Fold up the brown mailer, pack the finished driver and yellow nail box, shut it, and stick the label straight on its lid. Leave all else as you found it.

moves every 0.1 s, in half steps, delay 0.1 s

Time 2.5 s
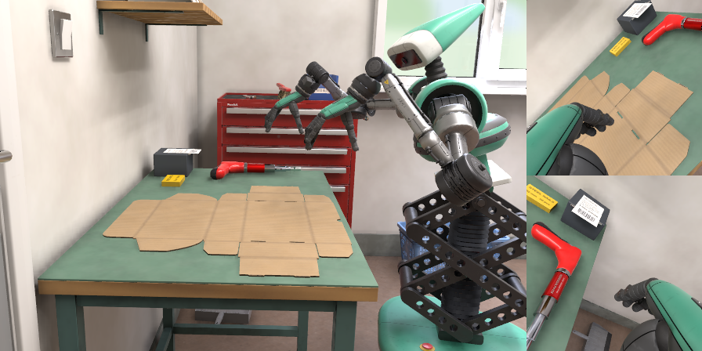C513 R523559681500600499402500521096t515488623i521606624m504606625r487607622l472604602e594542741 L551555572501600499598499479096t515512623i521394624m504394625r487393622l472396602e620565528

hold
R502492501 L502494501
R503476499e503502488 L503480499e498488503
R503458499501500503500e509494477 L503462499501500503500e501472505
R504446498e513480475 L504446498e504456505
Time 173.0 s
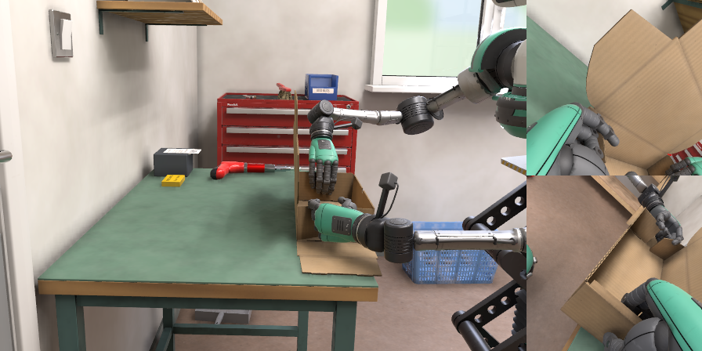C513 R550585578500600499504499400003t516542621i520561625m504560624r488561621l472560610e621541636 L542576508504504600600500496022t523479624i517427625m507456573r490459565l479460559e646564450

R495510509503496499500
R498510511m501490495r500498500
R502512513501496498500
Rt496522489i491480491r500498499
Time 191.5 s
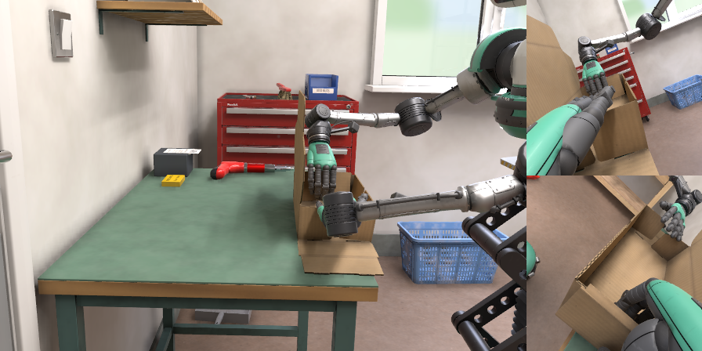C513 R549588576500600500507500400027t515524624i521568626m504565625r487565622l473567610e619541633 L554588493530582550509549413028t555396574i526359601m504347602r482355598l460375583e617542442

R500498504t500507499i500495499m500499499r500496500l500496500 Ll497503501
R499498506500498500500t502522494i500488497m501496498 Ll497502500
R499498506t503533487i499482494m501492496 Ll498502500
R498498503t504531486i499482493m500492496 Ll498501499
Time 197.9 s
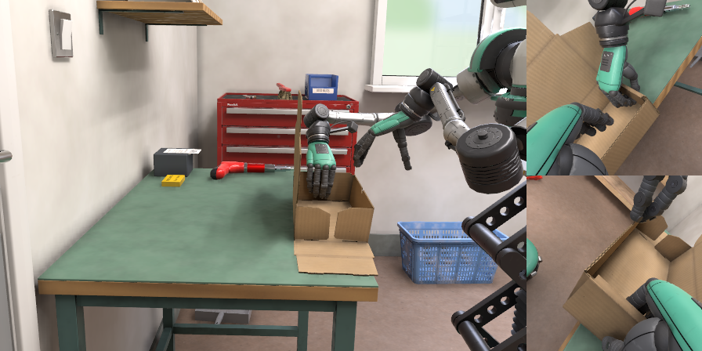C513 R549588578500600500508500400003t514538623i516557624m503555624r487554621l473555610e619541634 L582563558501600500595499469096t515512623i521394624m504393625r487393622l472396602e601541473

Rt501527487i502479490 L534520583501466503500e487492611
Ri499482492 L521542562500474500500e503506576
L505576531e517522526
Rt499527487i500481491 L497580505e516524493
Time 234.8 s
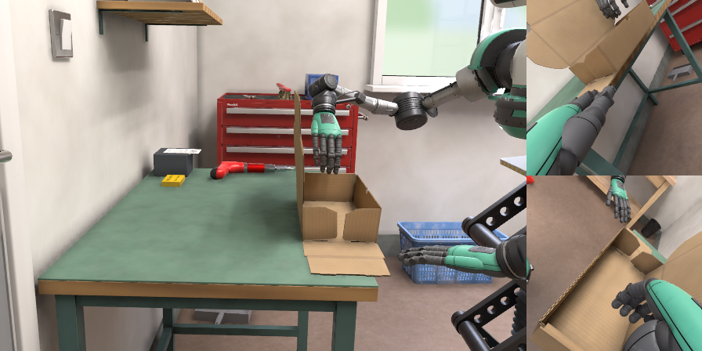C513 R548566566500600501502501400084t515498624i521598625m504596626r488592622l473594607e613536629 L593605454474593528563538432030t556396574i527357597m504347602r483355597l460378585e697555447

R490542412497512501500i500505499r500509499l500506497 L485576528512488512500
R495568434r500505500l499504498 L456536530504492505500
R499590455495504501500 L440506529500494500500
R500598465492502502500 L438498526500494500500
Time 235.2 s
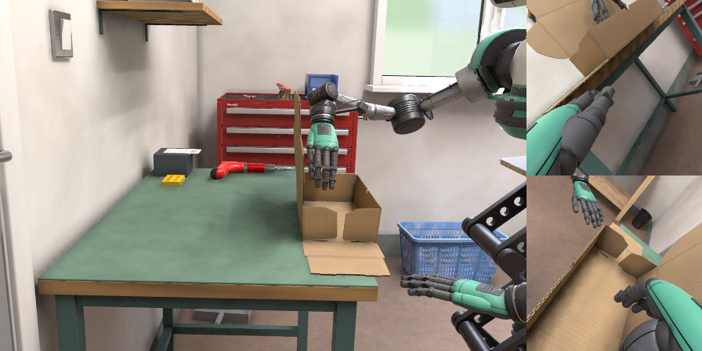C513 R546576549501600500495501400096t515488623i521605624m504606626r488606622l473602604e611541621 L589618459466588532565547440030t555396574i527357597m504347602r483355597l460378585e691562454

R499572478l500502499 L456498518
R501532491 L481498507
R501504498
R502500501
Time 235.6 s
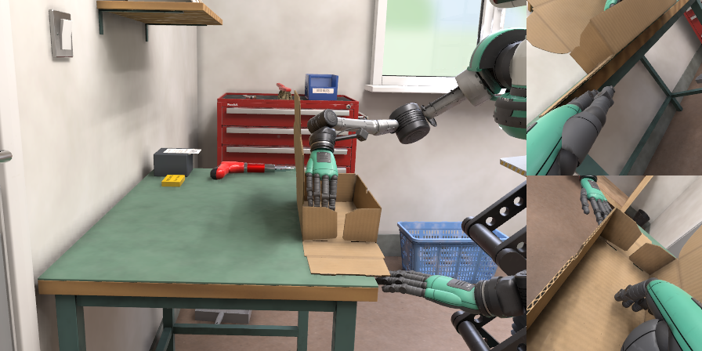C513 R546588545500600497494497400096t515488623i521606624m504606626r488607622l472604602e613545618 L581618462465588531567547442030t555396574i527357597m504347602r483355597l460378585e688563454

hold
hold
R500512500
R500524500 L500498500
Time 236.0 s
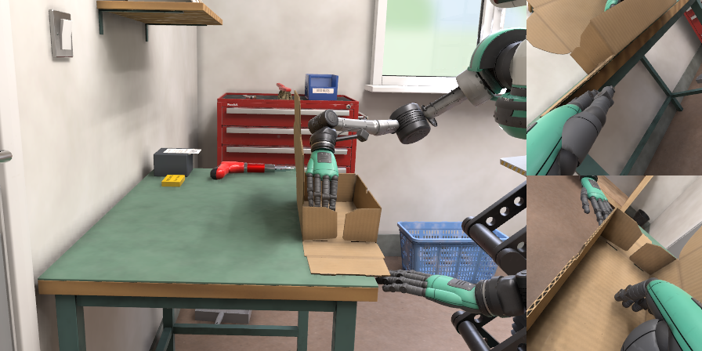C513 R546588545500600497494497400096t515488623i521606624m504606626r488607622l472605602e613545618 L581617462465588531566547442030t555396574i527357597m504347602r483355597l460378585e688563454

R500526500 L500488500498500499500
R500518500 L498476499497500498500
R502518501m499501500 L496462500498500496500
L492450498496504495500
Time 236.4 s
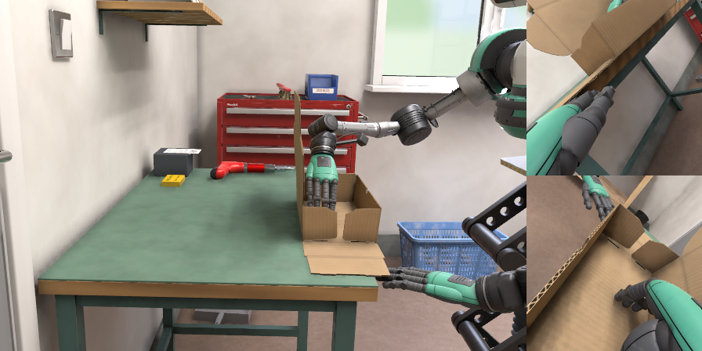C513 R546591545499600496494496400096t515487623i521606624m504605625r488607622l472605602e613546618 L581614462466589530567546441030t555396574i527357597m504347602r483355597l460378585e689562452

R501518503m500502500 L486432501494514494500e491474450
L477420507494524494500m500499499
Rm500503501 L466426521494532494500
Rm499503501 L455438536494536494500
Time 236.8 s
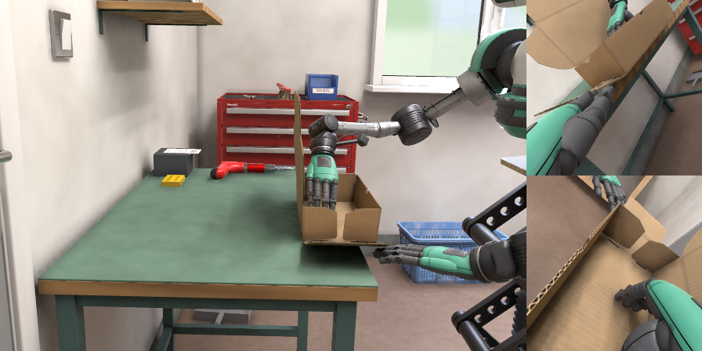C513 R546591545499600496494496400096t515487623i521606624m504605625r488607622l472605602e613546618 L579600463473591530561541432029t555396574i527357597m504348603r483355597l460378585e683557441

Rt501502501 L447452545492538493500
L441466551491536492500i499500500
L441474544485532491500
Rt502503501m503502501 L444478531480528490500i496503504
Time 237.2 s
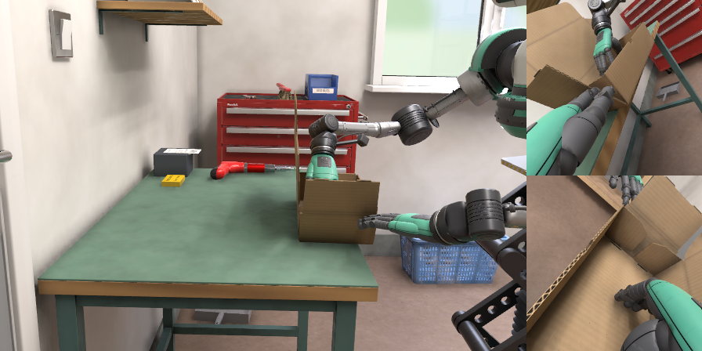C513 R546591545498600496494496400096t514486622i521606624m502607625r488607622l472605602e614546618 L569591472484594532542535416031t555396574i530354594m504346602r483355597l460378585e663554433

L457480514477522491500i495504504
Rt502503501 L471486501481514493500i495504505
Rt502503501m503501500 L498502499497498498500i495504505
L523518497514484504500i499501502
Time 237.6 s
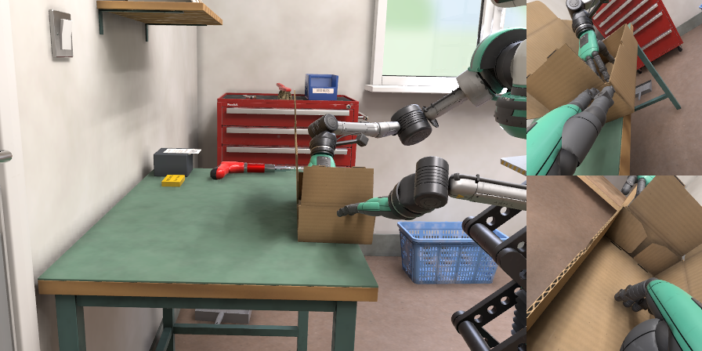C513 R545591545498600496494496400096t515487623i521606624m503607625r488607622l472605602e614546618 L562587474493597521530522407029t555396574i525357597m504347603r483355597l460378585e652551431

L547524472519478507500i502499499
L560520443513480506500
Rt503503502m502500501 L566516425502488501500m502499499
Rt504504502 L567514419493496496500m501500500
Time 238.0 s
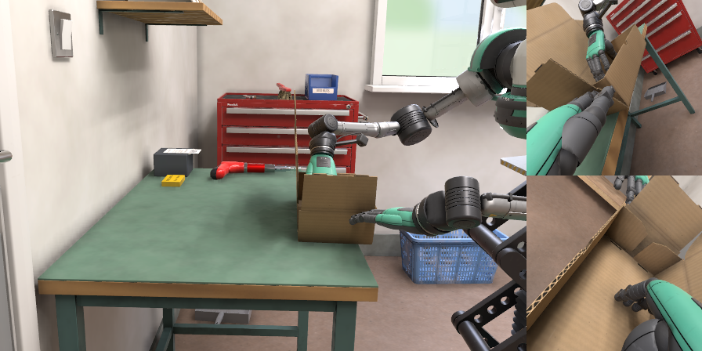C513 R545591545498600496494496400096t515487623i521606624m504608625r488607622l472605602e613546618 L572591467485594530542533415030t555396574i526357597m504347602r483355597l460378585e670552432

Rm502499501 L567514419488500493500
Rt503504501 L563508423485502493500
Rt502504501 L537486450481512493500
Rm502498501 L508464479477522491500
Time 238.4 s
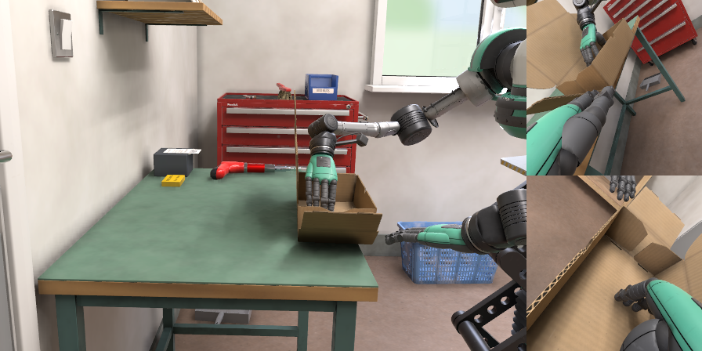C513 R545591545498600496494496400096t515487623i521606624m504608625r488607622l472605602e613546618 L585593451489597522543525413030t555396574i527357597m505347602r483355597l460378585e679547429

L490450497476528490500
Rt502505502 L487448502477530491500
Rm502497501 L487448502477530491500
Rt502506502 L488452500479528492500
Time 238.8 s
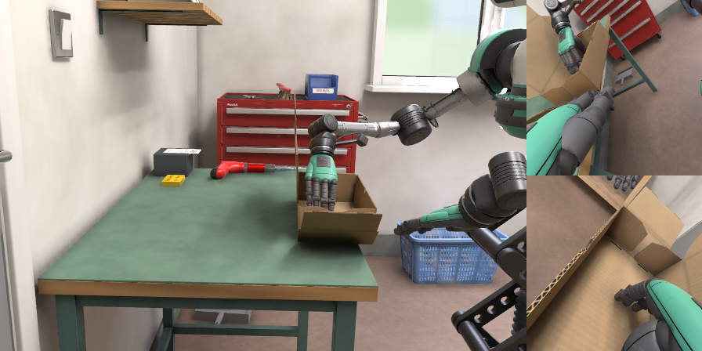C513 R545591545499600496494496400096t515487623i521606624m504608625r488607622l472605602e613546618 L585583449497600507525507403030t555396574i527357597m505347602r483355597l460378585e669538421

L493470500486518496500
Rm502497501 L496488500494506499500
hold
Rt502506502m502496502
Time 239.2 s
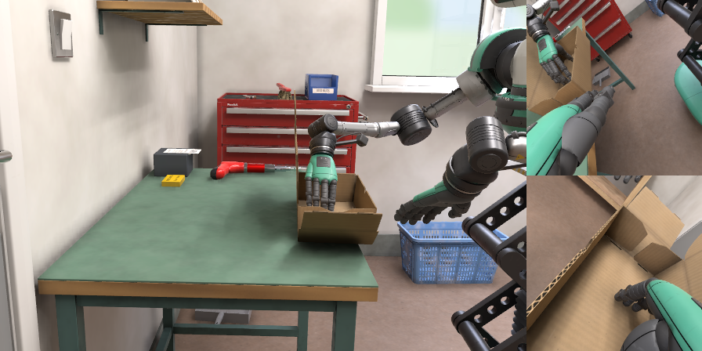C513 R545591545498600496494496400096t515487623i521606624m504608625r488607622l472605602e613546618 L584578449500600498515498401030t555396574i527357597m505347602r483355597l460378585e665534419

hold
hold
Rt502506502m502495501
hold
Rt502507502
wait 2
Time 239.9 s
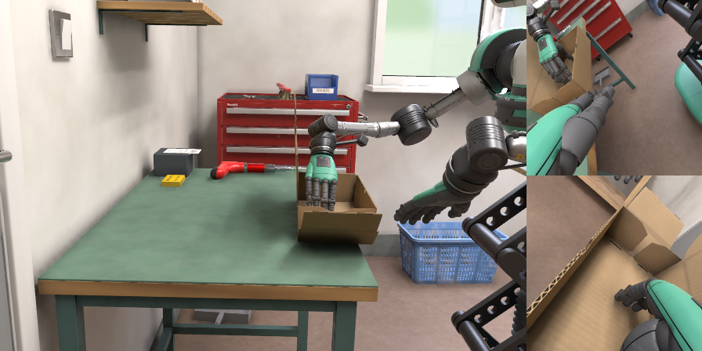C513 R545591545498600496494496400096t515487623i521606624m504608625r488607622l472605602e613546618 L583578449500600498515498401030t555396574i527357597m505347602r483355597l460378585e665534419

Rm502494501
Lt511507505i499504505m500502502
Lt523532521i498512512m499512511r501506506l501501502
Rt502508502m502494502 Lt514562539i496527522m499528519r502515514l503503505
Lt479585545i496527519m499532517r504527520l507509511
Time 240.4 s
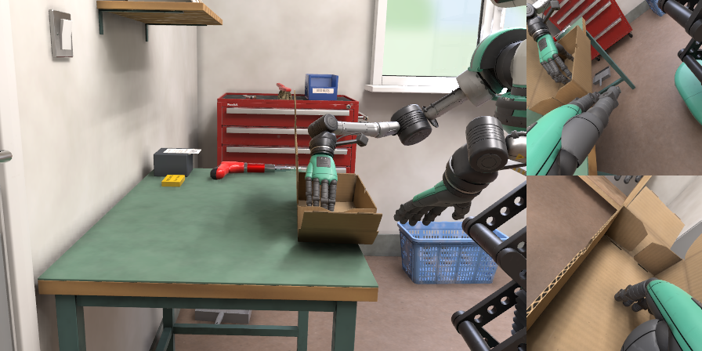C513 R545591545498600496494496400096t515487623i521606624m504608625r488607622l472605602e613546618 L583578449500600498515498401040t573414586i525365606m504354609r483358601l461378586e665534419

Rm502493502 Lt441586530i497519512m500532512r504527516l510516515
Rt502509503 Lt450555512i498514507m500520505l507512510
Lt467529498m500511502r501512504l504506505
Rt502510503m502492502 Lt488510497l502502502
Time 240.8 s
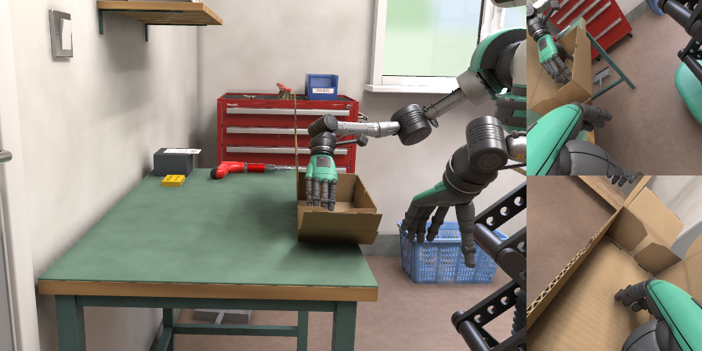C513 R545591545498600496494496400096t515487623i521606624m504608625r488607622l472605602e613546618 L583578449500600498515498401096t524506625i521391623m504391625r487388620l471394601e665534419

hold
hold
Lt499501500
hold
Rm502491502
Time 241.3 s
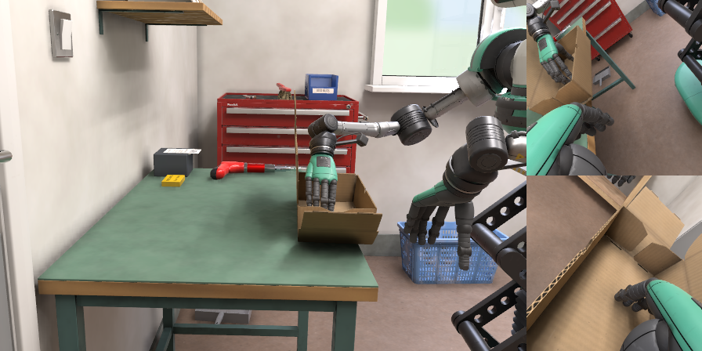C513 R545591545498600496494496400096t515488623i521606624m504608625r488607622l472605602e613546618 L583578449500600498515498401096t515513623i521394624m504393625r487393621l473397603e665534419

hold
hold
L493506500512504500500
L483512501525512501500e476504502
Rm502490501 L477516503534516502500
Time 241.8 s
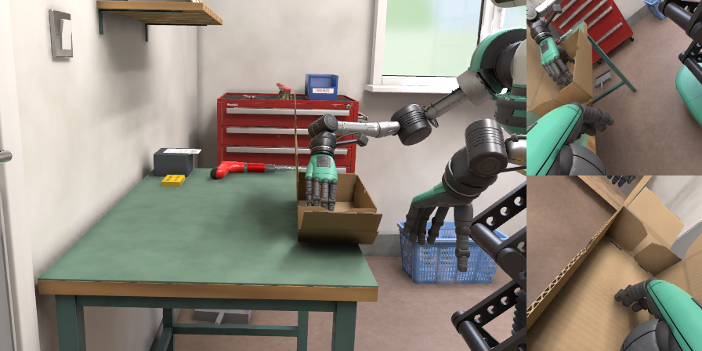C513 R545591545498600496494496400096t515488623i521606624m504607625r488607622l472605602e613546618 L582579449500600507512507401096t515513623i521394624m504393625r487393621l473397603e663535419

L475516503536516503500
L476518504537516501500
L475518503535518500500
Rt502510503 L459516506529514501500
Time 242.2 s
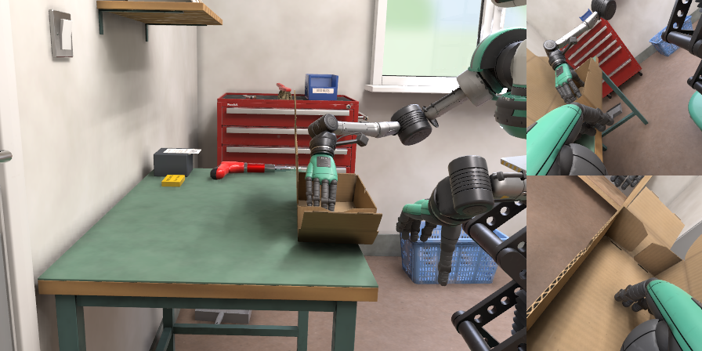C513 R546591545498600496494496400096t515487623i521606624m505606625r488607622l472605602e613546618 L577582451501595532500532405096t515513623i521394624m504393625r487393621l473397603e654540422

Rm501492502 L435512507520508502500
Rt502511503 L413506508509504501500
L396502510
L390500513500500500500
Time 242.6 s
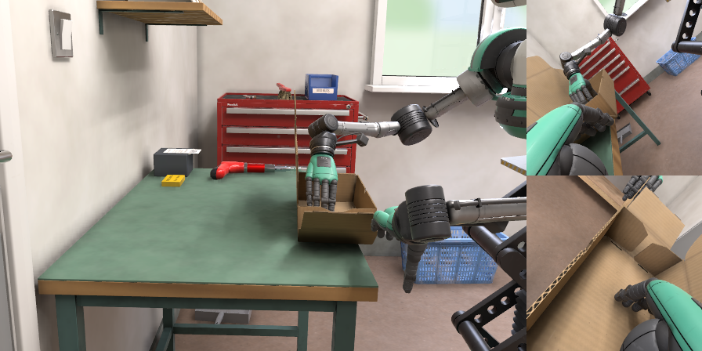C513 R546591545498600496494496400096t515488623i521606624m505606625r488607622l472605602e613546618 L561584453503591541495541409096t515513623i521394624m504393625r487393621l473397603e634543431

Rm500492502 L391498514502500501500
L425490520512500500500
L465480530526500499500
L495478544533498499500
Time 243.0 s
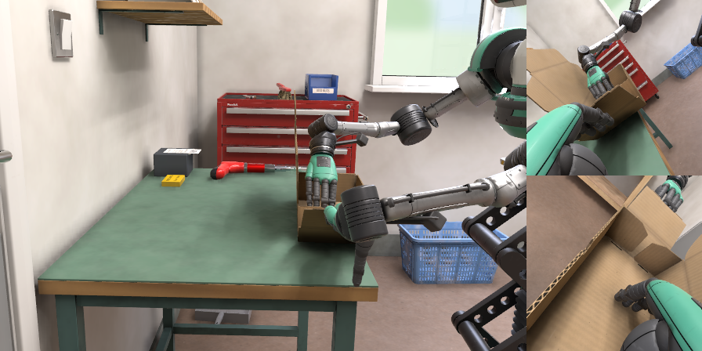C513 R546591545499600496494496400096t515488623i521606624m504606625r488607622l472605602e613546618 L546581458503586550495550414096t515512623i521394624m504394625r487393621l473397603e614538442

L501476557533498499500
L499476572527500498500
Rm500493502 L494476583517500499500
L495482562510500499500
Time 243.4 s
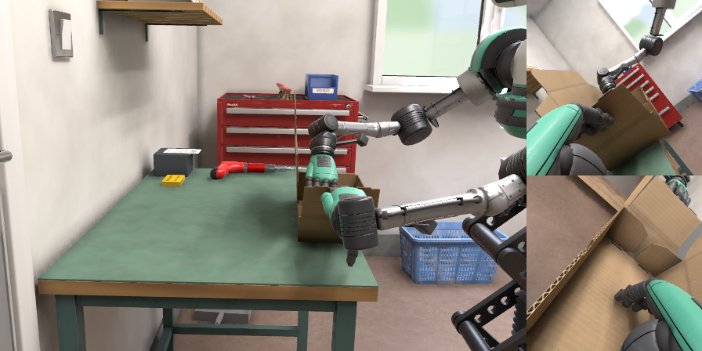C513 R546591545499600496494496400096t515488623i521606624m504606625r488607622l472605602e613546618 L546576472504575566496566425096t515512623i521394624m504394625r487393621l473397603e617544445

L497492528
Rt503509502
hold
Rm501493501
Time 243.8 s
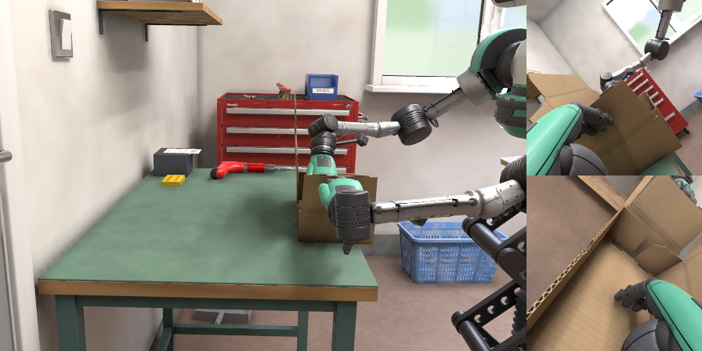C513 R546590545499600496495496400096t515488623i521606624m504606626r488607622l472605602e613546618 L546574476504574567496567426096t515512623i521395624m504394625r487393621l473397603e617546446

hold
Rm501494501 L499498506t500496501i500508501m500504500r500505500l500503502
L499490525497500501500t500491501i500513501m500510500r500510500l500508504e513508494
Rm500494501 L499482544496500500500t500488501i500514500m500512500r500512500l500510505
L501480552496500500500t499486500i500512500m500512500r500512500l500510504
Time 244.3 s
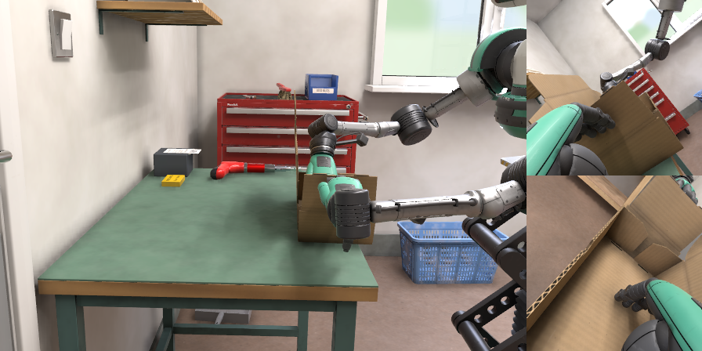C513 R546591545499600496494496400096t515488623i521606624m504605625r488607622l472605602e613546618 L546573479504575566496566425088t516506624i521405625m504401625r487400621l473403606e619547445

Rt502508502m500495501 L501482552t499487500i500512500m500512500r500513500l500512502
Rt502507501 L503486553496500500500t500487500i500512500m500512500r500512500l500510501
Rt502506501 L502490555496500500500t500488500i500505500m500512500r500512500l500505500
Rt502505501 L501496557493500500500t500495500i500504500m500505500r500505500l500504500
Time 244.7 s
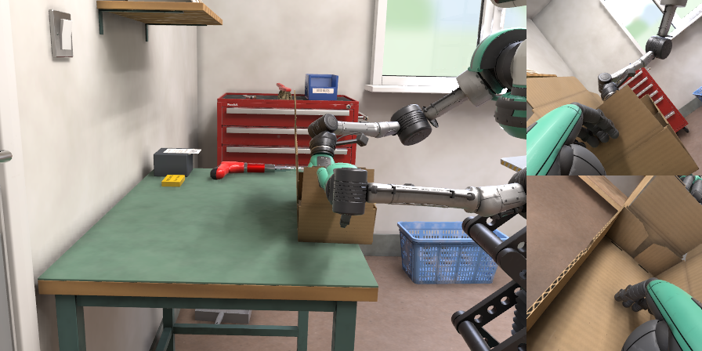C513 R546591545499600496495496400096t515488623i521606624m504606625r488607622l472605602e613546618 L546569490504577564496564423056t515490624i521421625m504417625r487416621l473417609e621550447

Rt502504501 L501502557493500500500t500497500m500504500r500505500
Rt502503500 L501514557490500501500t501500500m500501500
L501522549490500501500t500494499i500501500m500502500r500502500
L500518531t501488499i500504500m500503500
